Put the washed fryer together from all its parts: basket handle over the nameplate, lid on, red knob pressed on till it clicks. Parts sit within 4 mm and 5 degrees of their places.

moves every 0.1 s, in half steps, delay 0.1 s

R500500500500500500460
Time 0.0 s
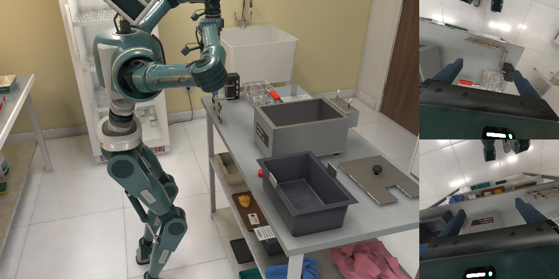C531 R496631564500600499475501597110e497591491 L499618646500600500475500597110e452572704

R510504481503508501460
R523512450504522500460
R536520421507534502460
R543524403508542503460
R547524397509546505460
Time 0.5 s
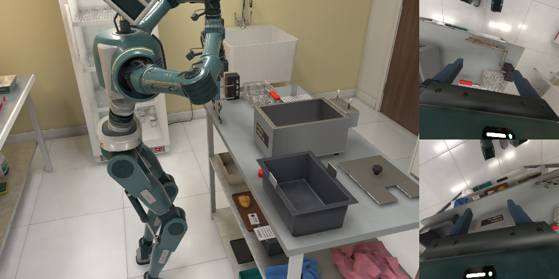C531 R502635550499600504497496600069e486598477 L499618646500600500475500597110e452572704

R547526395509546505467
R547526397507546506500
R549524397507546506500
R547524397507546508500
R546524398507546508500
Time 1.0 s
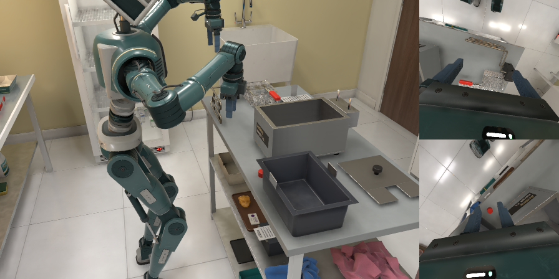C531 R514641523496599513538489592036e465606465 L499618646500600500475500597110e452572704

R547526395506546509500
R547526397506546509500
R547526397506546510500
R546524398506544510500
R546524400505544513500
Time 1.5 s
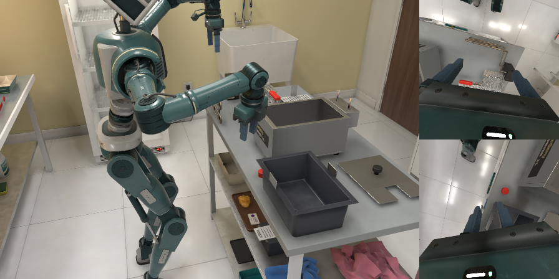C531 R526648496494597523573489568036e459608463 L499618646500600500475500597110e452572704

R548524399505544513500
R548524399505544513500
R546524400503544514500
R542522410503540514500e556492523 Le500500500
R536518428503532512500
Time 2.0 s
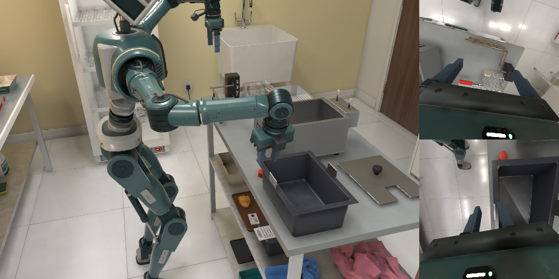C531 R538654471491595531594498534036e470607467 L499618646500600500475500597110e452572704

R526508451500522506500
R513504480
R507500495498502501500
hold
R501500504500500500500
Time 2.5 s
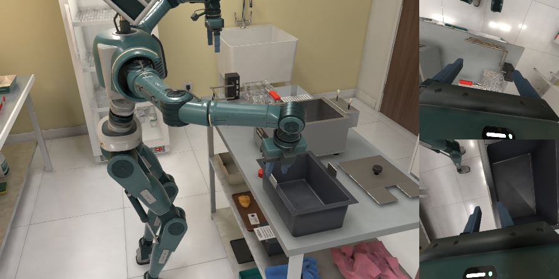C531 R541655464491594532597501524036e475607470 L499618646500600500475500597110e452572704

hold
hold
R501502502
R502512516
R502524532502500499500
R499542535
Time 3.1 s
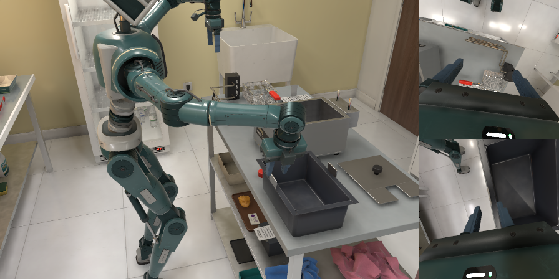C531 R542657466491594533597501525036e475607469 L499618646500600500475500597110e452572704

R495554526
R497550519
R497538514
R498520507
hold
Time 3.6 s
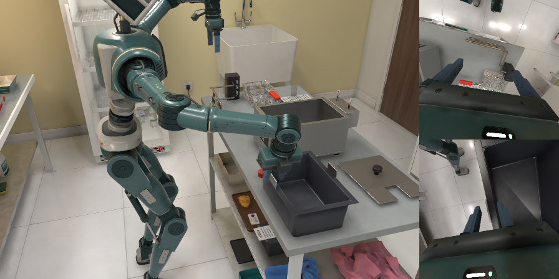C531 R541668472491594533597500524036e473609468 L500618646500600500475500597110e452572704

R500500500
hold
R500500500500500500464
hold
hold
hold
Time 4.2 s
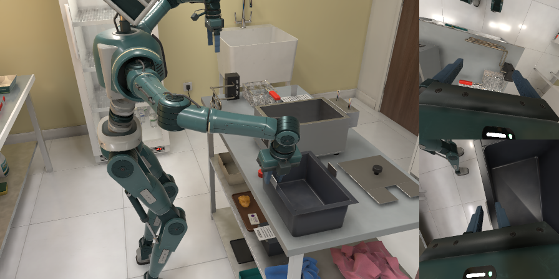C531 R541669472491594533597500524018e473609468 L499618646500600500475500597110e452572704

hold
hold
hold
hold
R501494502
R501464504500502500500
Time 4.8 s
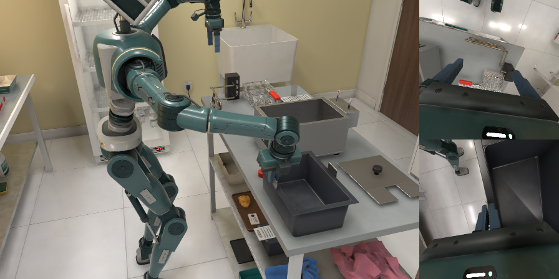C531 R541668472491594533597500524004e473609468 L500618646500600500475500597110e452572704

R504428511500504500500
R511400528500510496500
R516392545502516495500
R520394561502522495500
R524402570502524495500
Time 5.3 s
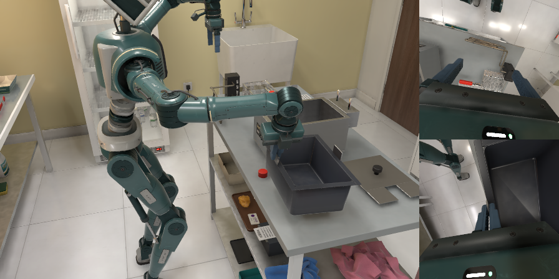C531 R543646480494594533599502513004e473606469 L500618646500600500475500597110e452572704

R523406575502526495500
R523408575503526497500
R524416583503530497500e526474516
R528430592500532496500e526474518
R531454600500536496500e522480517
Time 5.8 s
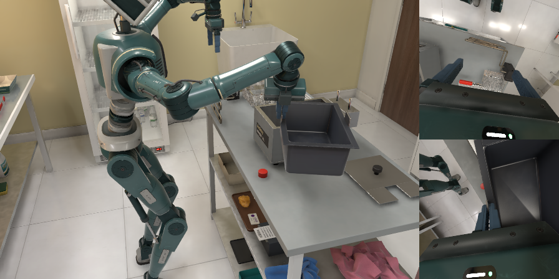C531 R550624501503594533599502486004e479600473 L500618646500600500475500597110e452572704

R534474607500538496500
R533486612500540496500
R533492612500542496500
R533494612500542496500
R533494610500542496500
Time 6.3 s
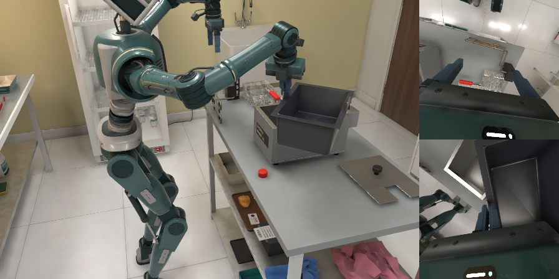C531 R558621530515594530586502450004e489596480 L500618646500600500475500597110e452572703

R533494610500540494500
R533496610499542496500
R531494610499542496500e548470567
R533494610499542496500e547470576
R531494610499540496500e548470589
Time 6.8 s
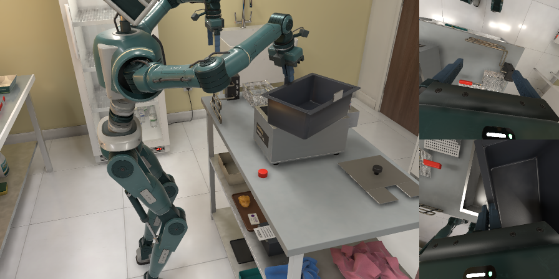C531 R567621559526594522561502421004e502590497 L500618646500600500475500597110e452572704

R530498609497540497500e545476598
R531502606497540497500e535478600
R527506601499538496500
R522510582499532496500
R515510561497524497500
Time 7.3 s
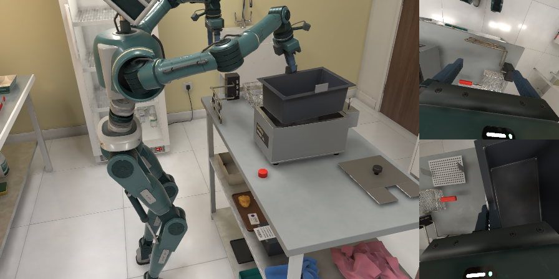C531 R574622584531594513532502405004e510586518 L500618646500600500475500597110e452572704

R510506530497514497500
R503500512
hold
R499498498496500500500
hold
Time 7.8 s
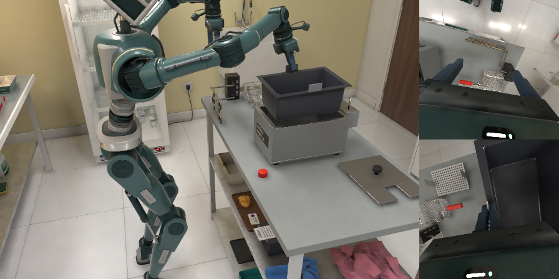C531 R576624590533594509523502403004e512586527 L500618646500600500475500597110e452572704

R497496499493500498500
R497496499
hold
hold
R500500494496500500500
R501502491494500500500
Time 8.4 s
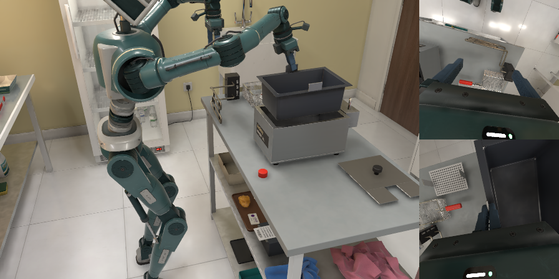C531 R576624590533594508523500403004e512586528 L500618646500600500475500597110e452572704

R500504489492498501500
R498504490491498499500
R499506492
R499506496
R499508498
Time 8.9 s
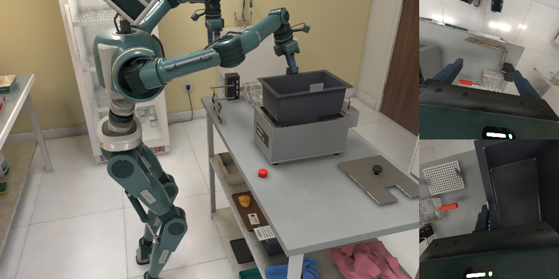C531 R576627588532595505524497403004e512587527 L500618646500600500475500597110e452572704

R500508500
R500508500496500500500
R498508501
R497508499
R497506499
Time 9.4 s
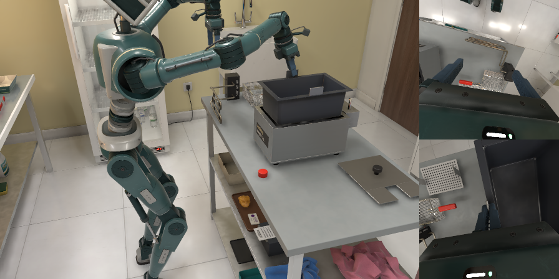C531 R576630588532595505524497403004e513588527 L500618646500600500475500597110e452572704

R499502498
hold
hold
hold
R497514499
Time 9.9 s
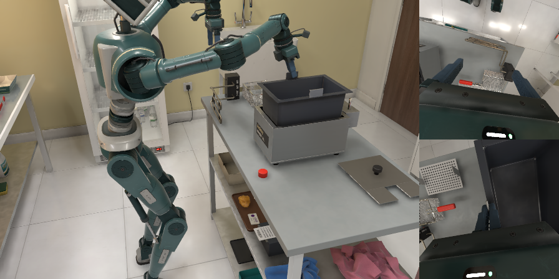C531 R576631588532595505524497403004e513589527 L500618646500600500475500597110e452572704

R498532501
R499548498
R499552498
R497554499
R498554501
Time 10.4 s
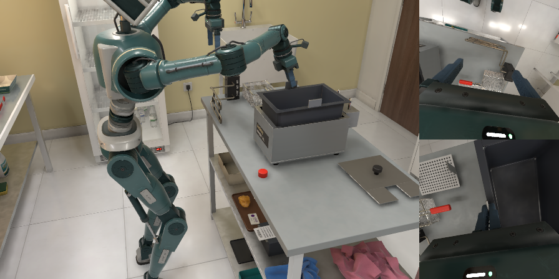C531 R576643588532595505524497403004e514594525 L500618646500600500475500597110e452572704

R497552499
R497546499
R497534499
R499522498
R499508498
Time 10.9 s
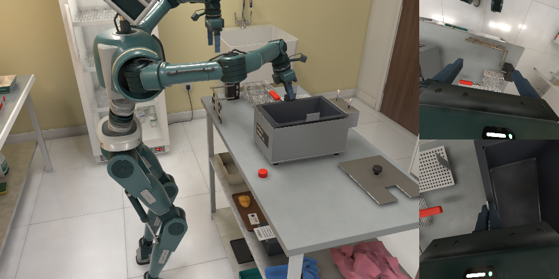C531 R576654588532595505524497403004e514599525 L500618646500600500475500597110e452572704

hold
hold
R500496500
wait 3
R500500500500500500520
hold
hold
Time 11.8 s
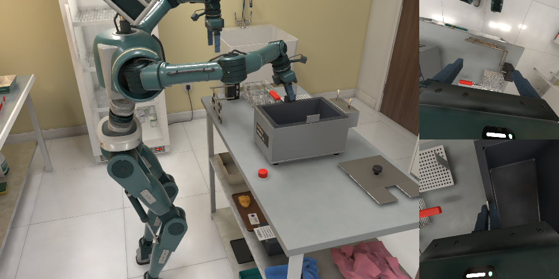C531 R576654588532595505524497403015e515600525 L499618646500600500475500597110e452572704

hold
R496492500
R486466497
R479444495501502502500
R477432496
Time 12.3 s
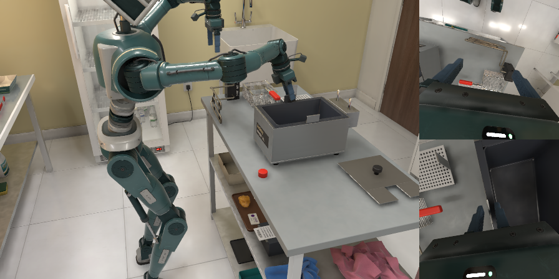C531 R574650588532595505524497403024e514596523 L500618646500600500475500597110e452572704

R480444499500500500500
R489468500
hold
hold
hold
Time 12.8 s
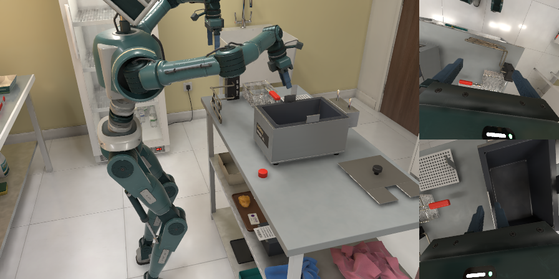C531 R571641587532595505524497403024e513593522 L499618646500600500475500597110e452572704

R495496465500506500500 L507510512501480502468
R488490432500510500500 L514520525500458504500
R485484403501514502500 L521528531500442506500
R482482395501516502500 L522532534501434508500
R483482391501516502500 L523534536503432507500e501504502
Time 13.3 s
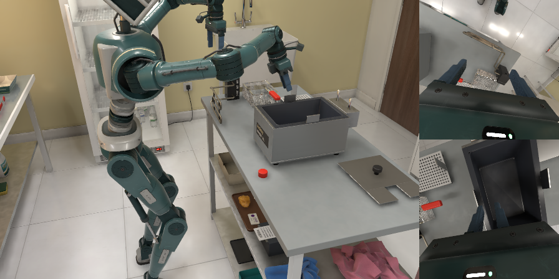C531 R569639575532595503517497402024e510593512 L502622650497600500451499587091e452573704

R483482391498516501500 L524532538503430507500e500500500
R482480389498516501500 L523530536505432507500
R482482389500518500500 L523532536506432509500
R481480387500518500500 L524534538506432509500
R480482390498516501500e449504441 L522534539507432508500
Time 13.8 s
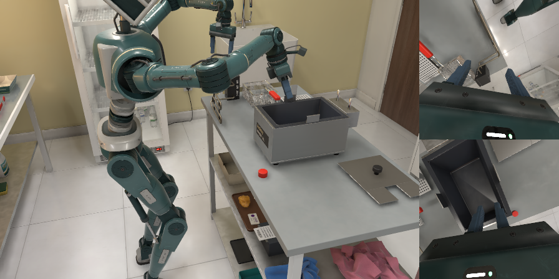C531 R564634543532595498501497400024e496594488 L509631661489599499407490536078e454576705

R480480390498516501500e449504447 L522534539509430507500
R482482395500516500500e449508452 L523532536510432509500
R485486409500514500500 L523532536510434509500
R488488427500512500500 L523532536512434508500
R492494458 L524534538512432508500e517508489
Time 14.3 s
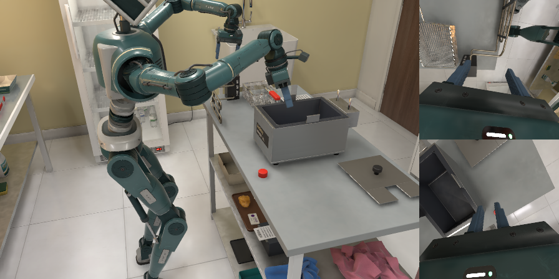C531 R559629517532595493487497401024e484596476 L515640671482598498405482474078e458578703

L524534538512432508500e520506486
R502500499 L524532538514434507500
L524532538516434509500
R500500500 L521532537517434510500
L523532536516434509500e526536490
